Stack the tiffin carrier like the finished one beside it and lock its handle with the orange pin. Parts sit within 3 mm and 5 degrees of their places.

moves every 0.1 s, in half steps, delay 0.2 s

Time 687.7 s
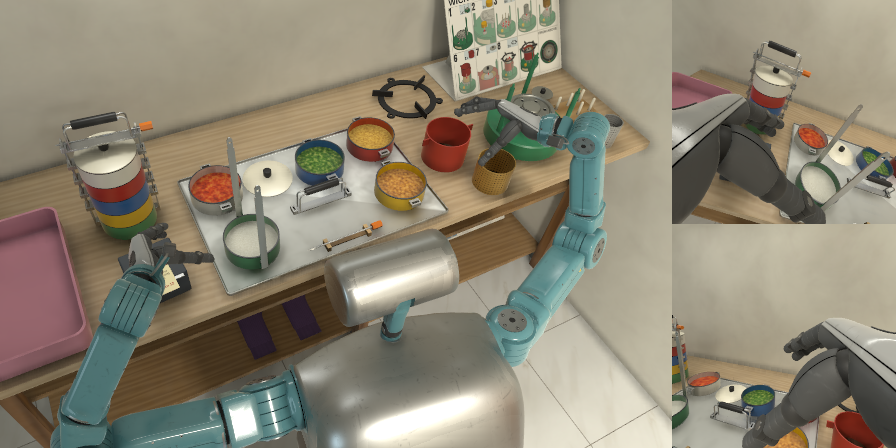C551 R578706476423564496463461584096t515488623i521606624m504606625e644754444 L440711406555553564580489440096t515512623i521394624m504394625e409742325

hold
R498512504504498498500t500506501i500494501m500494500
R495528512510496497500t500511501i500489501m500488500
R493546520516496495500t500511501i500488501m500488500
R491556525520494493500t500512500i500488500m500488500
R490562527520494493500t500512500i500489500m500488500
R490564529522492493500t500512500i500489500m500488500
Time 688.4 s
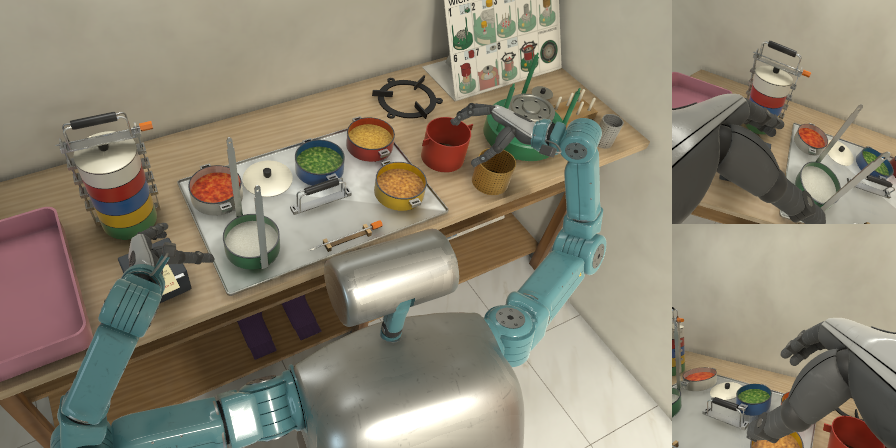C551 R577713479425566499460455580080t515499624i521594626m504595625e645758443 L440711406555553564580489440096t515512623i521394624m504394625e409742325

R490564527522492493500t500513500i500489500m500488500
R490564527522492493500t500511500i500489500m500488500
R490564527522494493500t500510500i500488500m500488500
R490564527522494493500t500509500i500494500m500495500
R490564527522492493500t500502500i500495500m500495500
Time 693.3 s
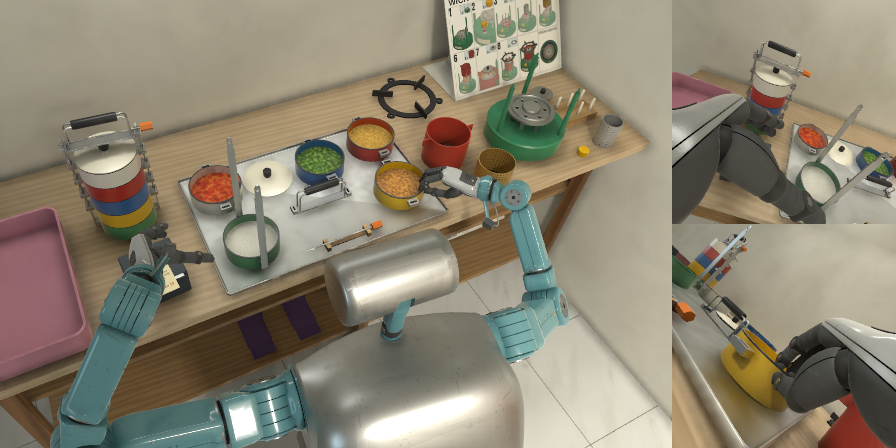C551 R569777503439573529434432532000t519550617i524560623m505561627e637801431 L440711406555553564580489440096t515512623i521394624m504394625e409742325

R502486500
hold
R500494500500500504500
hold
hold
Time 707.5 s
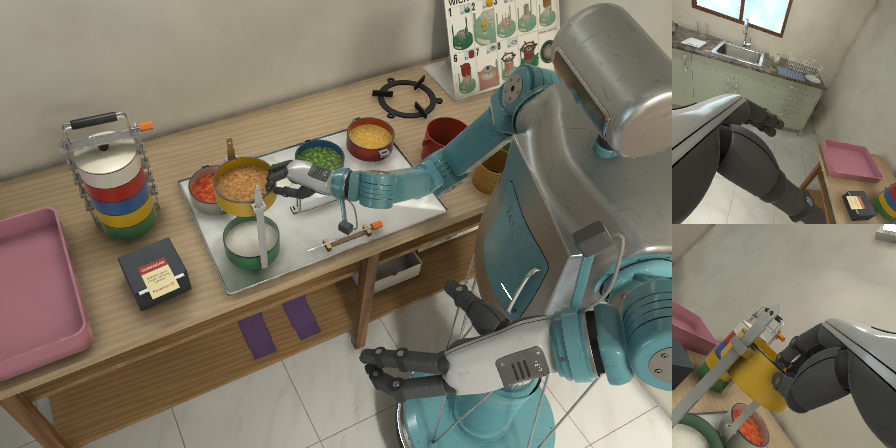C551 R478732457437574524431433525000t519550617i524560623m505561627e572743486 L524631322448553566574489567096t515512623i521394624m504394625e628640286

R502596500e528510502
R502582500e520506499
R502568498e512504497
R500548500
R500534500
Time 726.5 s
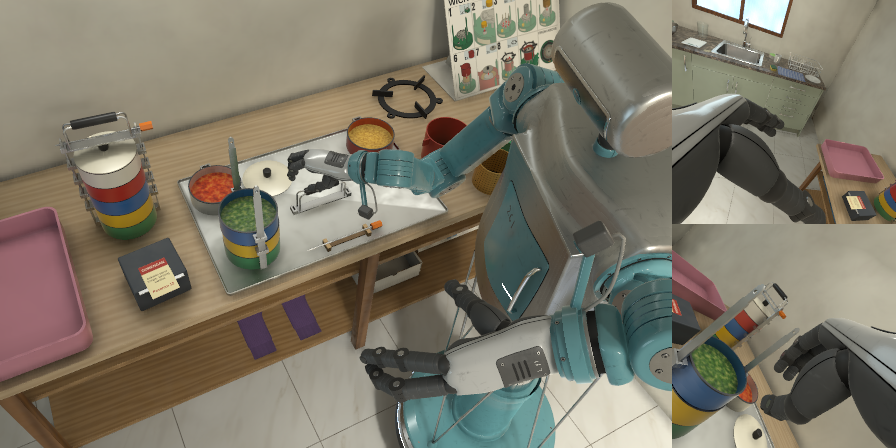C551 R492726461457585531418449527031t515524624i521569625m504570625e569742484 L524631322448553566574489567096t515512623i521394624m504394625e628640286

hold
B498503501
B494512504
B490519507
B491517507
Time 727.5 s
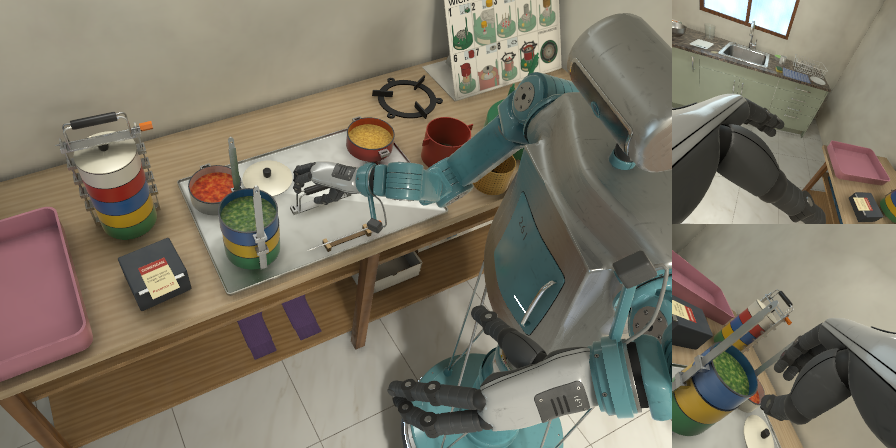C551 R495727453457585530418449526031t515524624i521569625m504570625e572742477 L529631314446553565573489568096t515512623i521394624m504394625e635640280

hold
hold
hold
hold
hold
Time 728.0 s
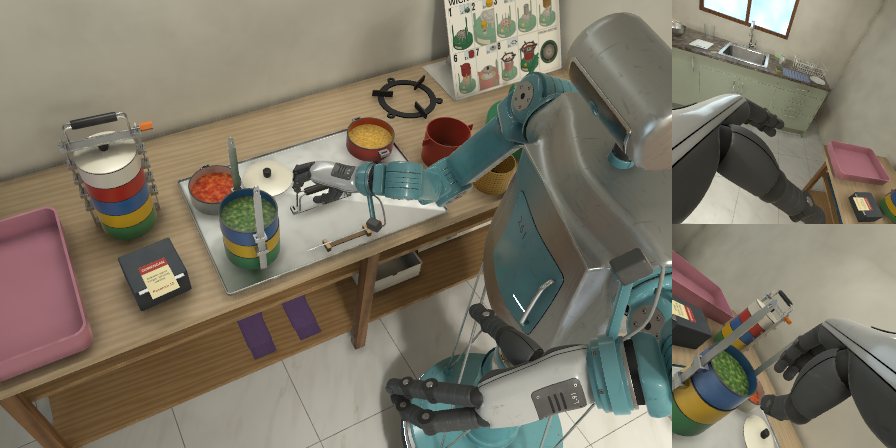C551 R495727453457585530418449525031t515524624i521569625m504570625e572742477 L530631314446553565573489568096t515512623i521394624m504394625e635640281

hold
R500508500 L498506500
R500522500e500520500 L498522500e496522498
R498538500e496540500 L498538500e492542496
R498550500e496550500 L496552500e492556494
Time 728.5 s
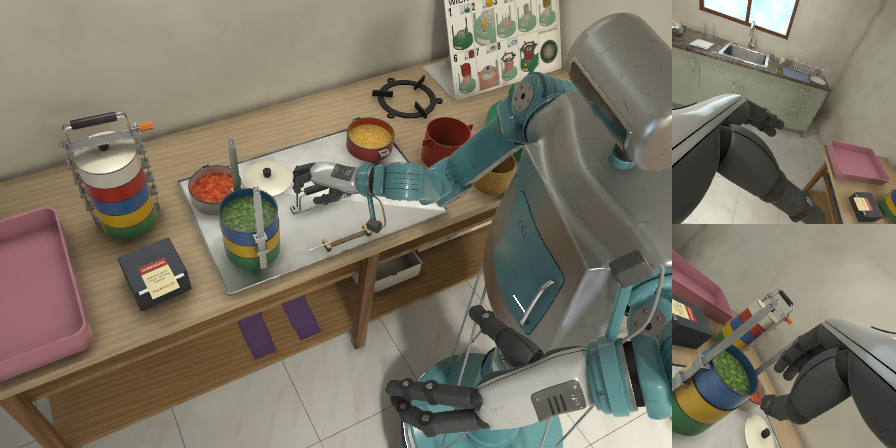C551 R495728452457585530418449526031t515524624i521569625m504570625e572742478 L530632314446553565573490568096t515512623i521394624m504394625e635640280

R498552500e500548500 L496552500e492558493
R500548500e498546500 L500546500e492554494
R502542500e496546500 L502540500e492550496
R500540500e494546498 L502542500e492552494
R500534500e490544497 L502536500e492548496
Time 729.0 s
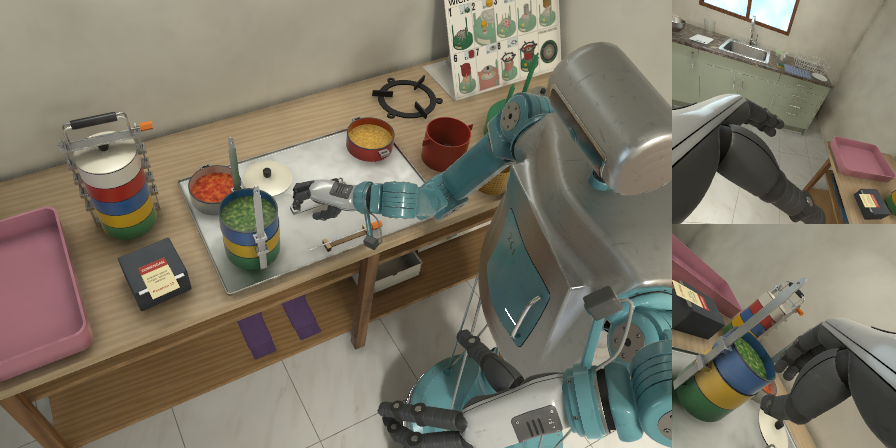C551 R494741452457585530418449525031t515524624i521569625m504570625e572754478 L529645314446553565573489568096t515512623i521394624m504394625e633654279

R502520500e486534495 L504520500e494534500
L504504500
hold
hold
R500502500
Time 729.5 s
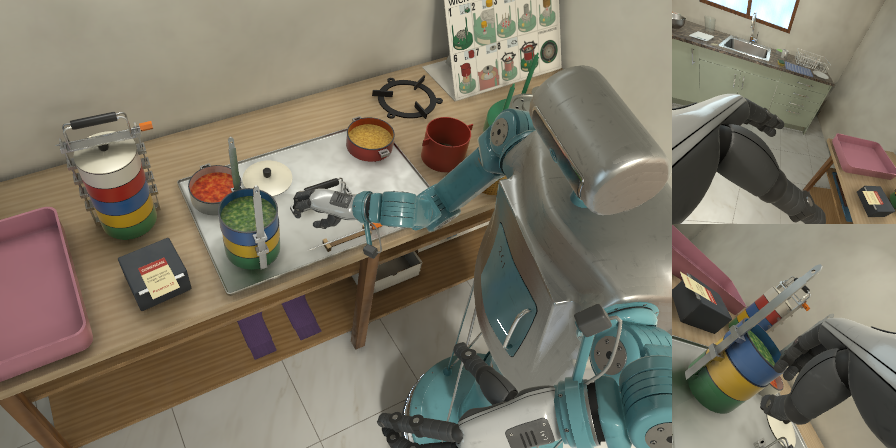C551 R495746452457585530418449525031t515524624i521569625m504570625e570764477 L530651314446553565573490568096t515512623i521394624m504394625e631664278

hold
R493498508500498500500
R481492525500494500500
R467484546498488500500
R452476567496484500500 L500500502
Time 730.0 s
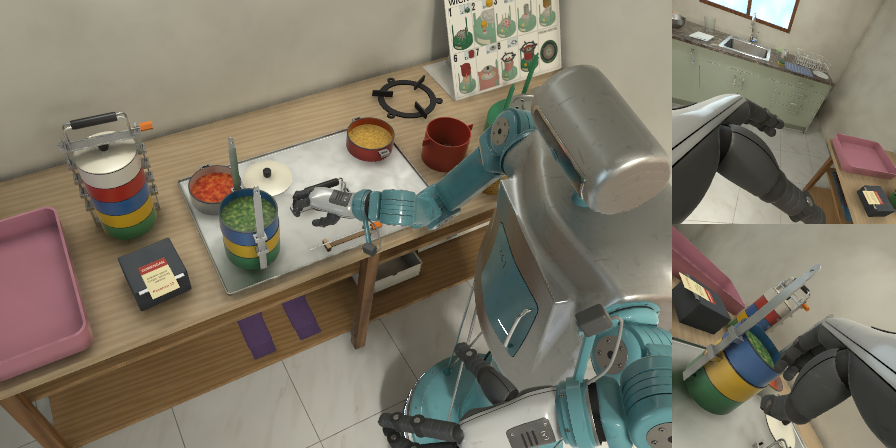C551 R494746454456585529417449524031t515524624i521569625m504570625e570763478 L530651314446553566573489568096t515512623i521394624m504394625e631664278

R443472582498482500500
R443470590498480500500
R448468595496480500500
R454470597496478500500e505456584
R462472600496478500500
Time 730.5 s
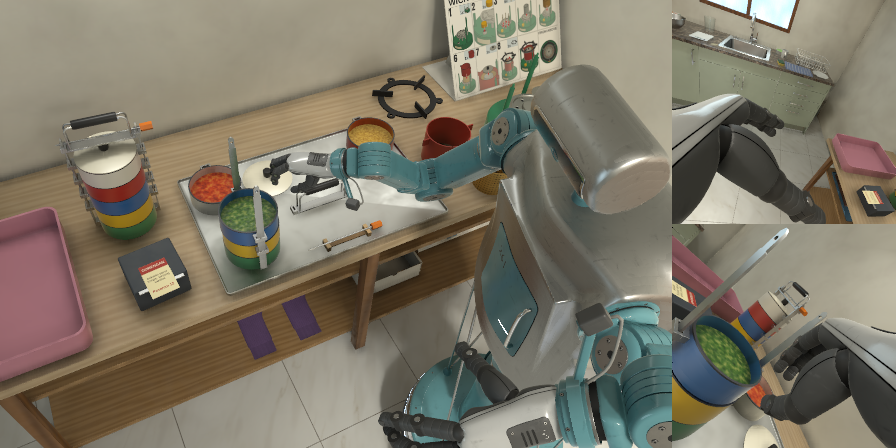C551 R480739474453586520414450512031t515524624i521569625m504570625e568758493 L530651314446553566573489568096t515512623i521394624m504394625e631664278

R472474606496476500500
R484476607496476500500
R499482608496476500500
R513488609496474500500e548460557
R529494608496474500500e549468543
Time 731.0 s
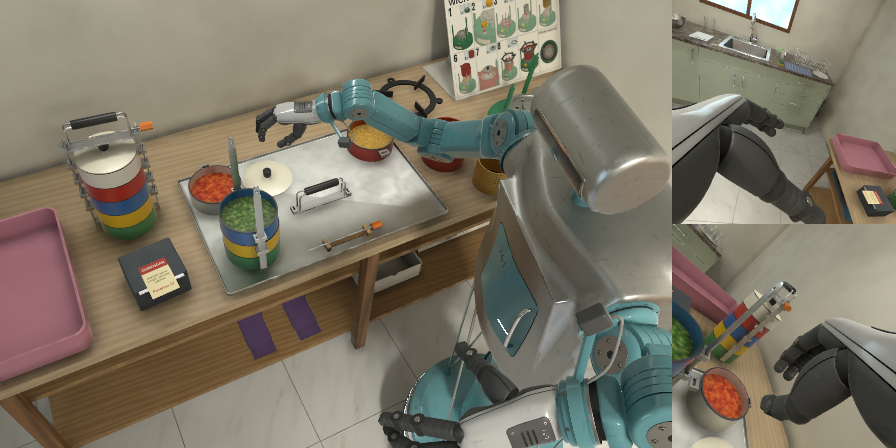C551 R473732502450587507413451495031t515524624i521569625m504570625e573745515 L530651314446553566573489568096t515512623i521394624m504394625e631664278

R542500604496476500500e546478531
R554508595496476500500e541490520
R563516588496476498500e535498510
R571522582498478498500
R577530573498480500500
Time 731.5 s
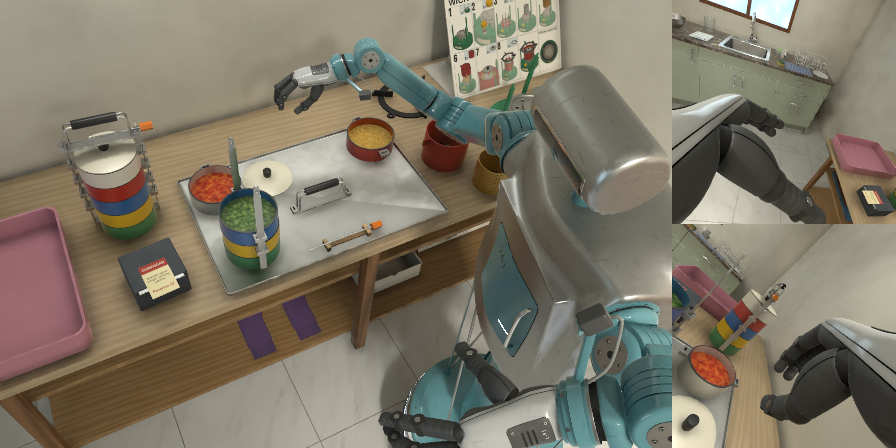C551 R483732529450586492417450477031t515524624i521569625m504570625e586738526 L530651314446553566573489568096t515512623i521394624m504394625e631664278

R582536565498482500500
R586542557498484498500
R587546551498484496500
R587550547498486496500
R589552543500486498500
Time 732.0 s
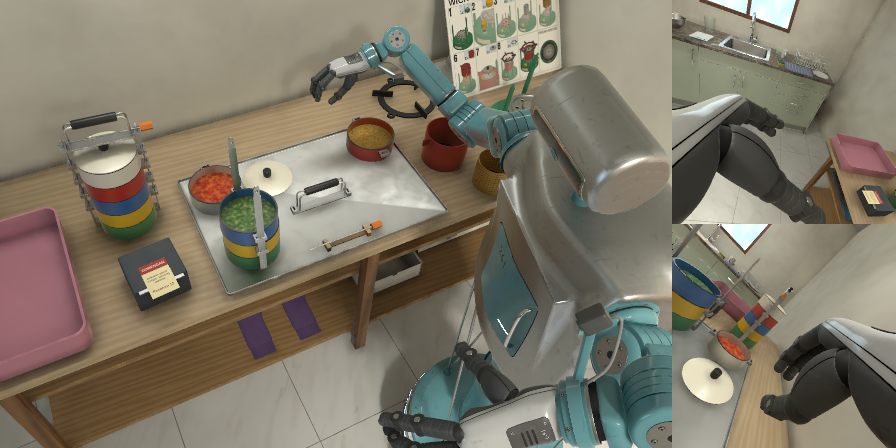C551 R505740547452586482422449465031t515524624i521569625m504570625e594740525 L530651314446553566573489568096t515512623i521394624m504394625e631664278

R591556539500488498500
R590558535498488498500
R590558531498490496500
R588558527500492496500
R580554523500492496500
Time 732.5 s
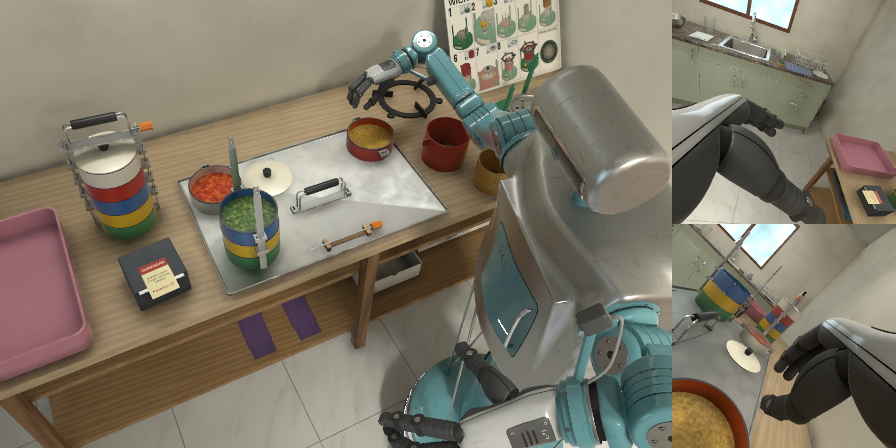C551 R529754558454585475426448457031t515524624i521569625m504570625e602741525 L530651314446553566573489568096t515512623i521394624m504394625e631664278

R565546518500494498500
R549534513500496498500
R535524508500496498500
R520512507
R508506504
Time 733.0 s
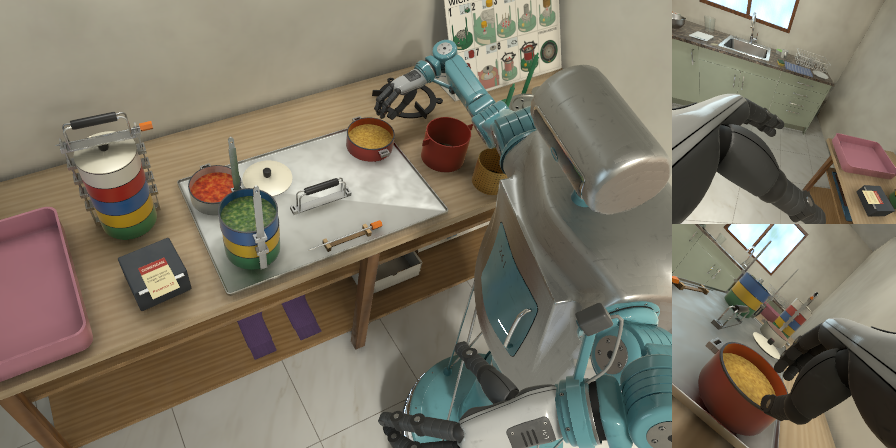C551 R547766563456586473428448454031t515524624i521569625m504570625e608740525 L530651314446553566573489568096t515512623i521394624m504394625e631664278

hold
hold
hold
R496514500
R494528500
R496536500
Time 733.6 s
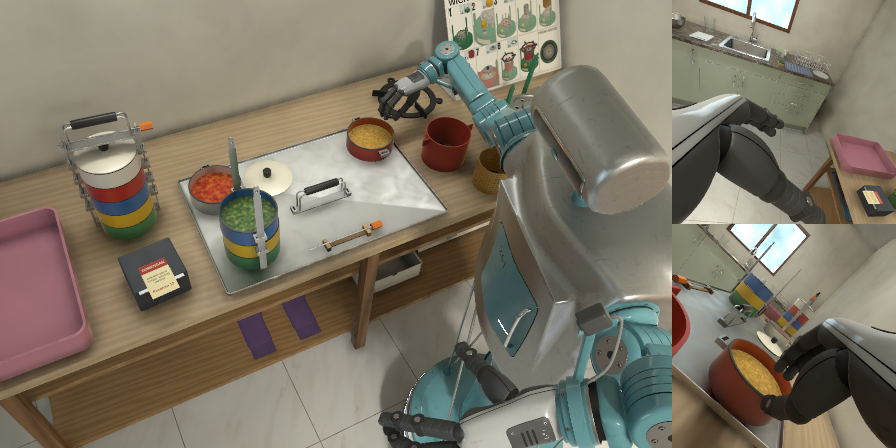C551 R549767563457586472428449453031t515524624i521569625m504570625e609739526 L530651314446553566573489568096t515512623i521394624m504394625e631664278

R498538500500498500500
R500530500
R500520500
hold
R500504500
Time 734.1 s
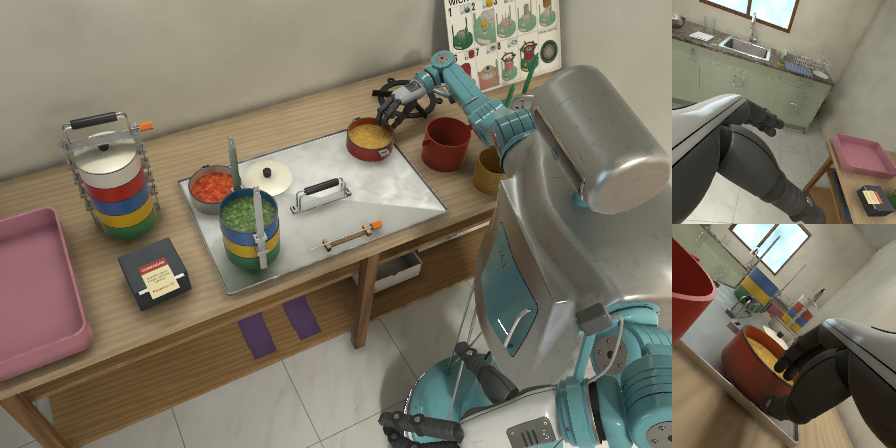C551 R548775564457586472429448453031t515524624i521569625m504570625e606739526 L530651314446553565573489568096t515512623i521394624m504394625e631664278

hold
hold
Rt500506500i500493500m500492500
Rt501516499i501486497m499492501
Rt503525493i501485496m500491501
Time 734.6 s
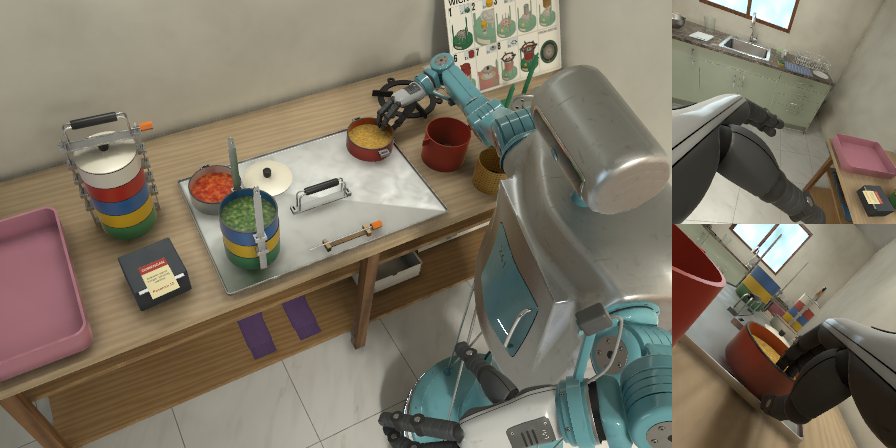C551 R548777563457586472429449453030t515524624i521569625m504570625e605739526 L530651314446553566573489568096t515512623i521394624m504394625e631664278

Rt504526491i500485494m500493499
Rt505524490i499486494
Rt504524487i498486493m500497499
Rt505526483m500495498
Rm500492497
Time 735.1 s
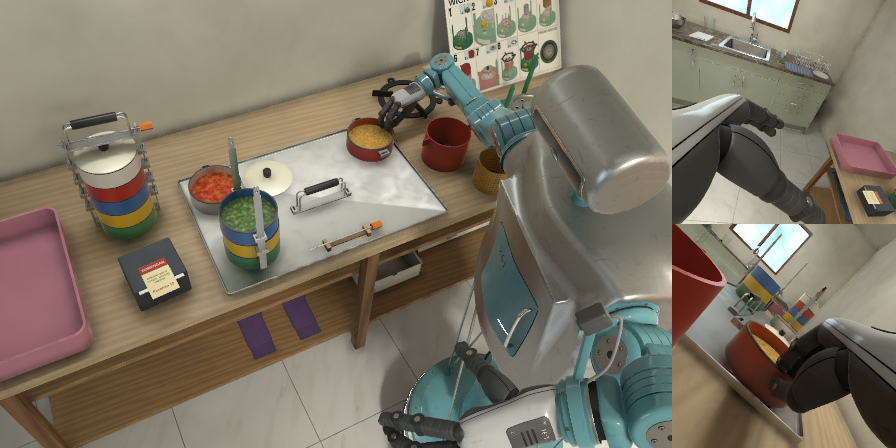C551 R548777564457586472428449453000t518545620i522557623m504560626e605739526 L530651314446553566573489568096t515512623i521394624m504394625e631664278

Rt504523485m500488496
R500498500t504520487i499483492m500487495
Rm501486494
hold
hold
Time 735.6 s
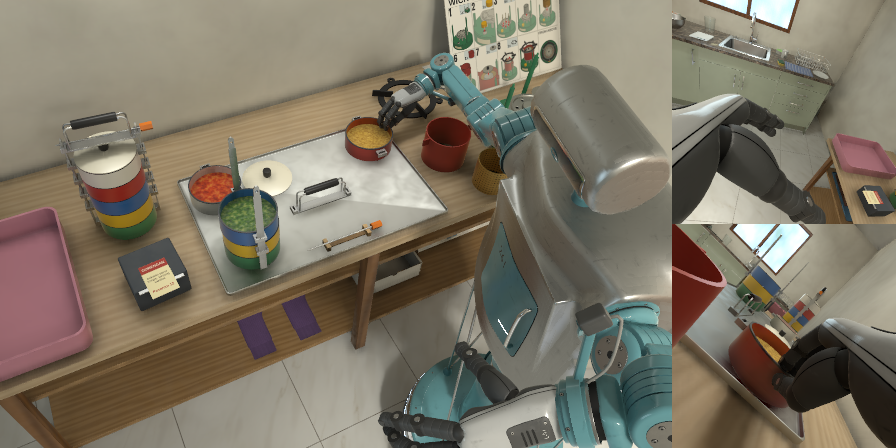C551 R548777563457586472429449453000t518549618i520559623m503560627e605739526 L530651314446553566573489568096t515512623i521394624m504394625e631664278

hold
R502494500494502506500
R502490500491502513500
R502486502489500519500
R496478502487500519500
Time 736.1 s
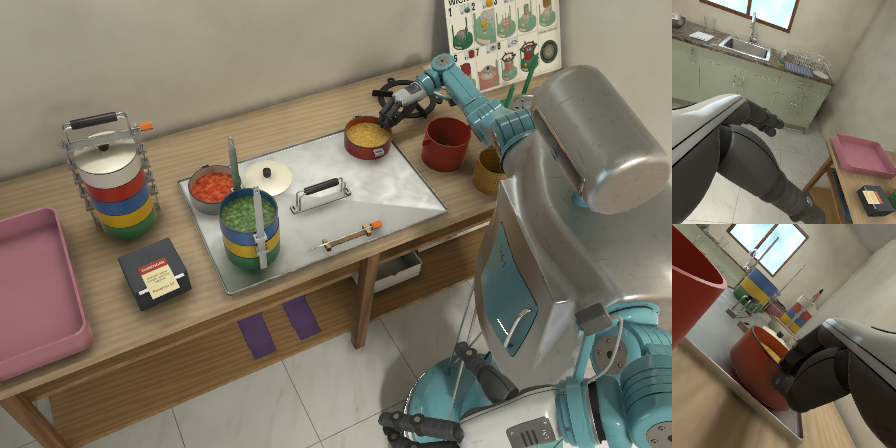C551 R549776563454584470430445455000t518549618i520560623m504559627e605739526 L530651314446553566573489568096t515512623i521394624m504394625e631664278

R474456502491498513500
R452436501
R436424494
R427420484
R426420474e484506495
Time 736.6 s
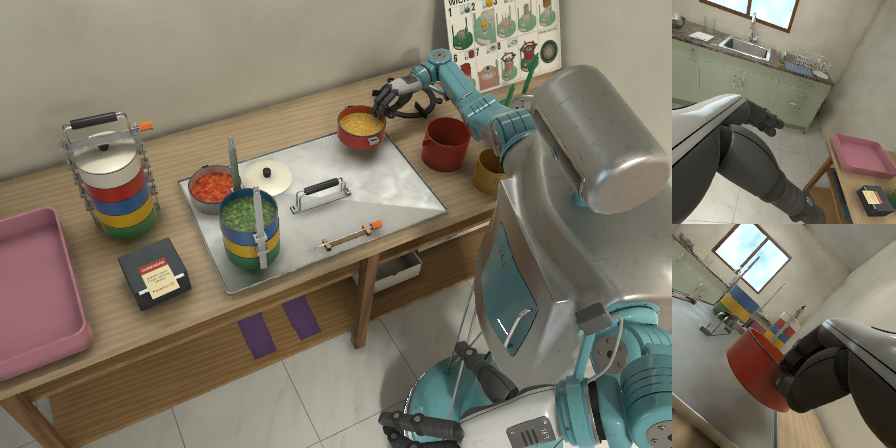C551 R541765564447577465436436458000t518549618i520560623m504559627e601737528 L530651314446553565573489568096t515512623i521394624m504394625e631664278

R430420466498500504500e484506495
R433420458e482506495
R435422452e482506495
R440424444498498502500
R444426437
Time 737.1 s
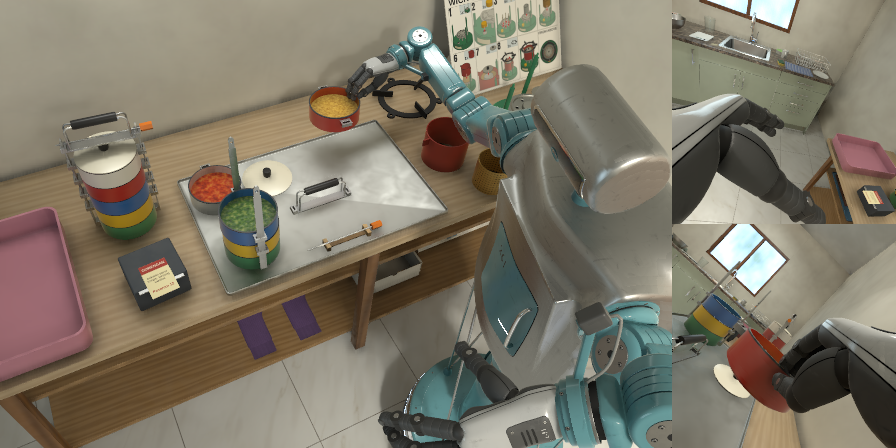C551 R522744555447577465436436457000t518549618i520560623m504559627e596738527 L530651314446553565573489568096t515512623i521394624m504394625e631664278

R448428433
R450430429
R453432425
R455434421498498504500
R459438418
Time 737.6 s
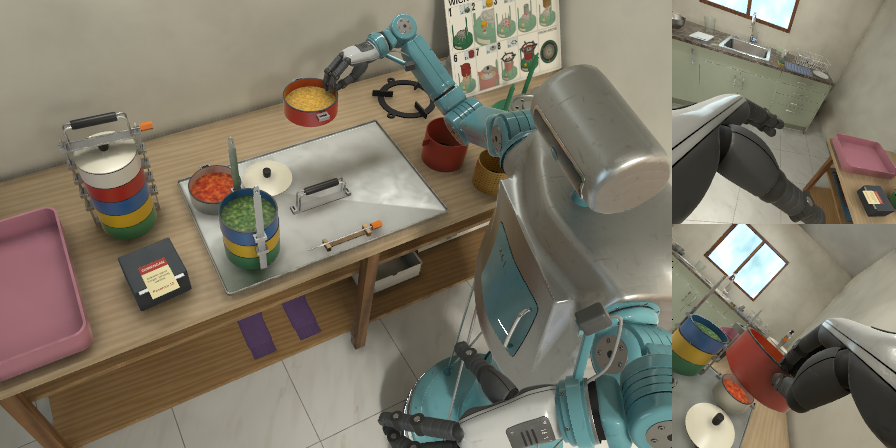C551 R507725537447577464436436457000t518549618i520560623m504559627e591739526 L530651314446553565573489568096t515512623i521394624m504394625e631664278

R461440416
R463442412
R464446408498498502500
R466450406
R466456406e479470513
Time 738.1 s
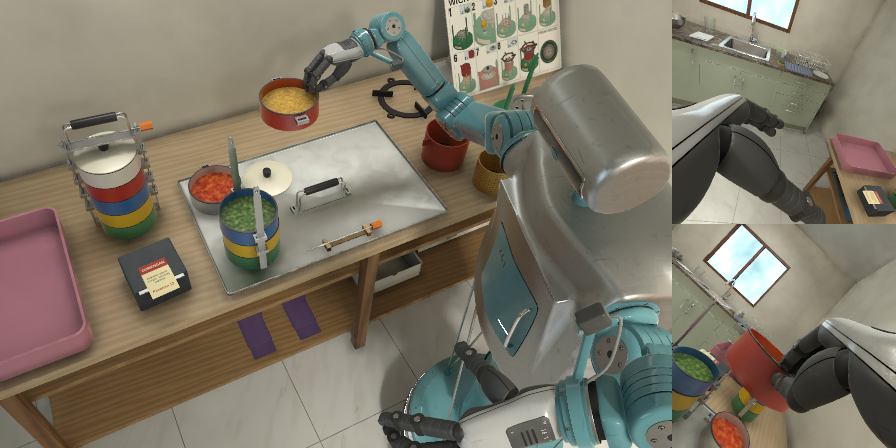C551 R496709514447577463437436456000t518549618i520560623m504559627e585736527 L530651314446553565573489568096t515512623i521394624m504394625e631664278

R464462404498498504500
R462468402
R458478404
R456488410498498504500
R457498426
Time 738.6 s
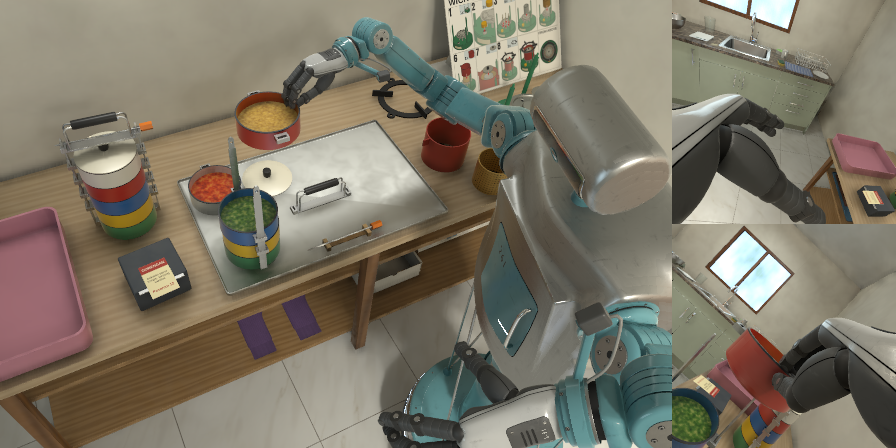C551 R486700488448576462438436455000t518549618i520560623m504559627e578726531 L530651314446553565573489568096t515512623i521394624m504394625e631664278

R461504444
R468506464
R477506477
hold
R496500498500500502500
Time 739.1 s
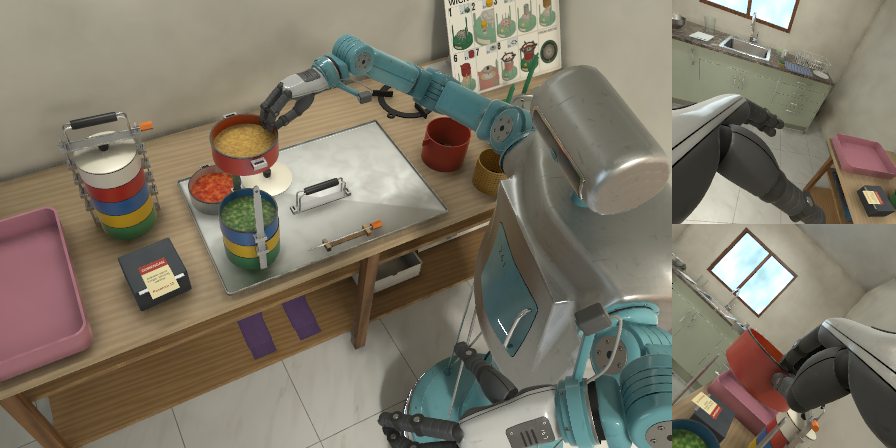C551 R476700472448576462439435454000t518549618i520560623m504559627e569720530 L530651314446553565573489568096t515512623i521394624m504394625e631664278

hold
R500498500498500502500i500487495m500496497
hold
Rm500495496
R500500502i500486494m501491495
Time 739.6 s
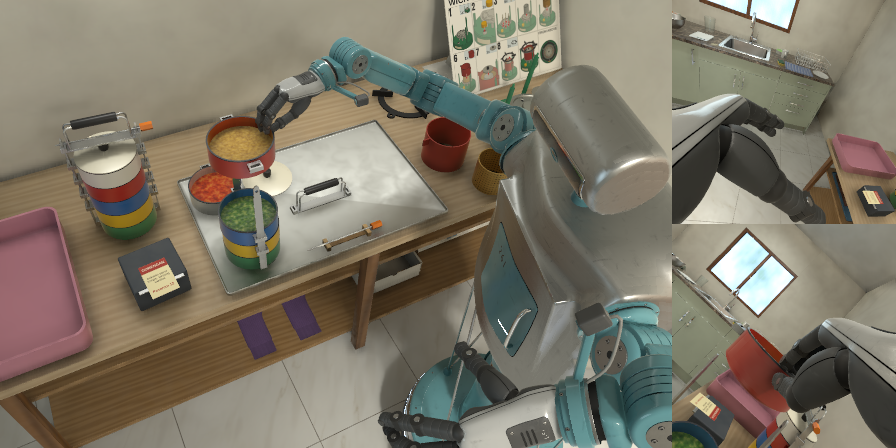C551 R475701471447576461440435454000t517550617i519561624m504560627e567720529 L530651314446553565573489568096t515512623i521394624m504394625e631664278

R500514502500504502500t505518488
R502532504502506502500
R502542502
R500544500
R500536500
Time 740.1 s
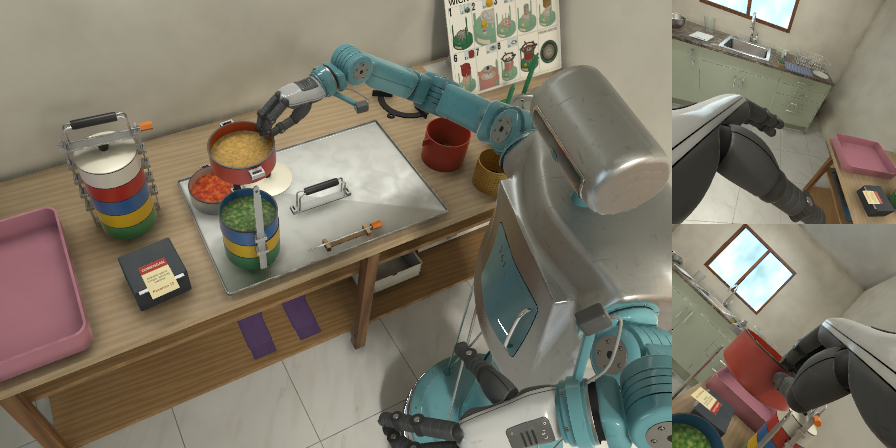C551 R475706472446576464439435455000t517551617i519561624m504561627e569722529 L530651314446553566573489568096t515512623i521394624m504394625e631664278

R500528502
R502520500
R500516500
R500508500
hold
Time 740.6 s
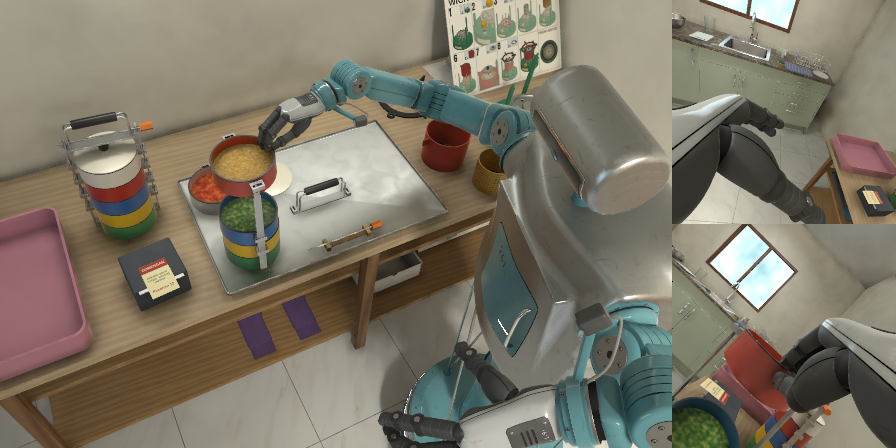C551 R475714472446576464439435455000t517551617i519561624m505561627e573726529 L530651314446553566573489568096t515512623i521394624m504394625e631664278

hold
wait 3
R502496500
hold
hold
hold
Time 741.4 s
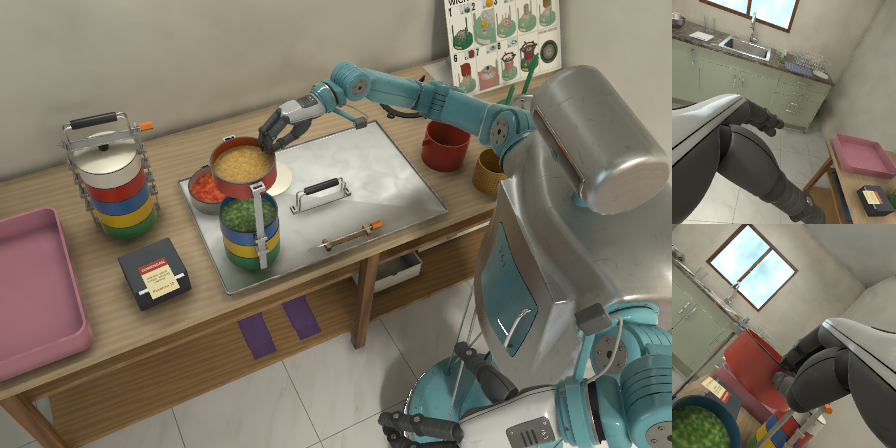C551 R475715472446576464439435455000t517551617i519561624m505561627e573727529 L530651314446553565573489568096t515512623i521394624m504394625e631664278

R500520500498502504500
R502544500496504506500
R502572500
R502586500
R500586500
R500570500
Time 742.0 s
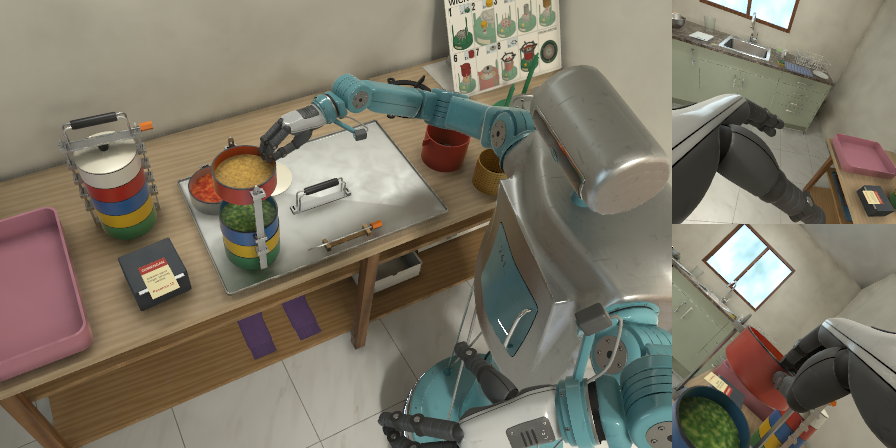C551 R475724472444574464440433457000t518551616i519561623m505561627e577732527 L530651314446553566573489568096t515512623i521394624m504394625e631664278

R502550500
R502536500
R500524500
R500518500
hold
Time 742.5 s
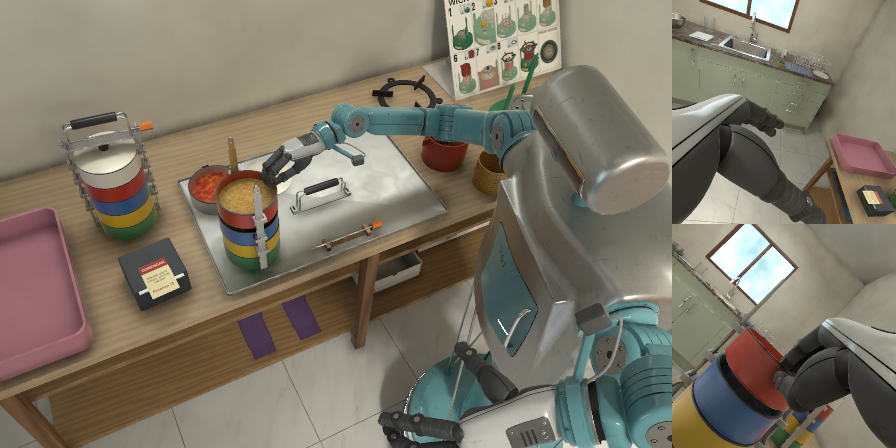C551 R475741472444574464439433457000t518551616i519562624m505561627e582739524 L530651314446553566573489568096t515512623i521394624m504394625e631664278

R502500500
hold
hold
R500500500500500500500t503513492i500489496m500493497
Rt501505498i500496499m500498499
R500498500t500499500i500501500m500501500
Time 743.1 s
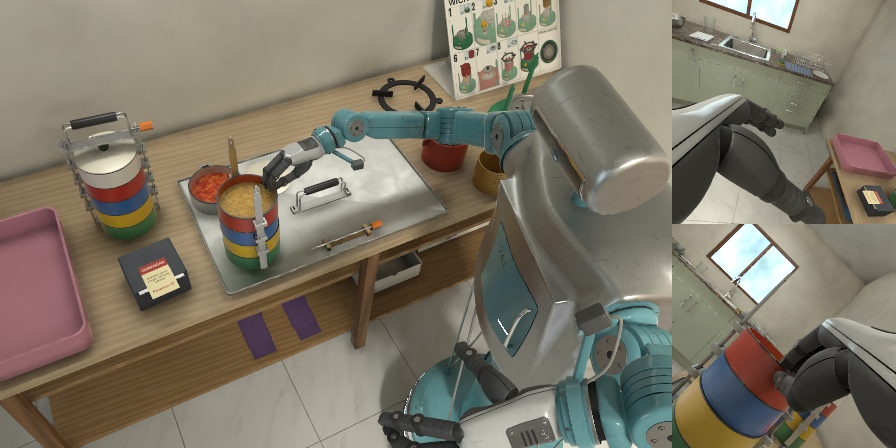C551 R475744472444574464439433457000t518551616i519562624m505561627e582740523 L530651314446553565573489568096t515512623i521394624m504394625e631664278

Ri500501500m500501500
Rt500498500i500502500m500502500
R500496500t500498500i500502500m500502500
R500480500t499487504i500507501m500507499
R500464502t499478506i501510501
R497462516500504498500t499480506i502507501
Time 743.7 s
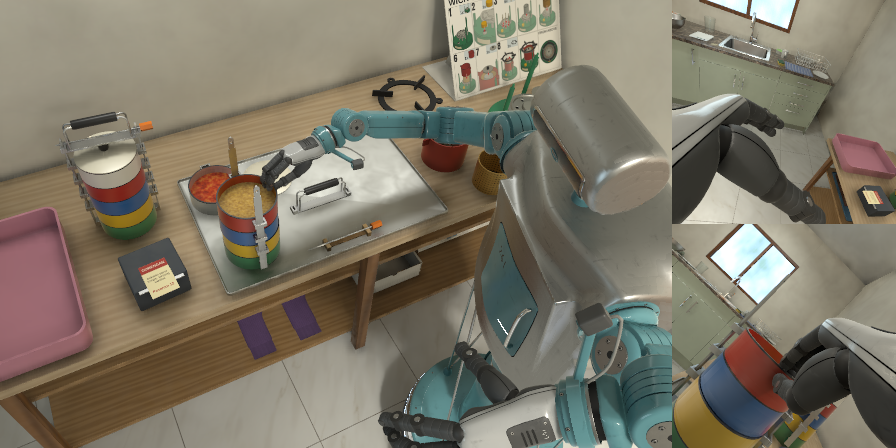C551 R475743472444574464439433457002t517548617i519565624m504564627e582740524 L530651314446553566573489568096t515512623i521394624m504394625e631664278

R490472537500508498500t499487504
R478492561500510498500t499494502i501499500m500500499 L500500500
R467514580502512496500i501497500
R457534581502514496500i501496500
R450550571500514496500t500499500
